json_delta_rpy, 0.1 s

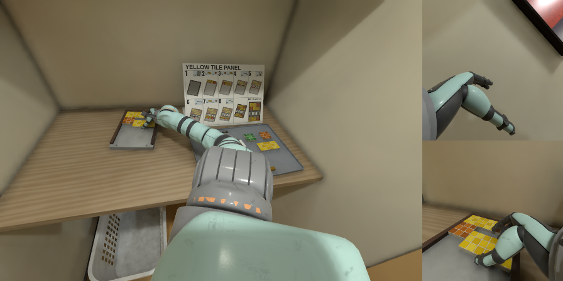R 463 -696 877, 67 10 -74, 29 -95 14, 41, tips 13 3 104, 13 75 105, 5 37 62. L 348 285 990, 79 -59 17, -55 -80 -25, 81, tips 13 10 103, 18 -89 104, 3 -89 105. Base. Head -78 41. Camera 60 -84 1401, 9 -74 -67, -97 -21 10

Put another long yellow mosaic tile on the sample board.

{"right": {"position": {"x": 1.7, "y": -5.1, "z": 0.0}, "grip": 0.50}}
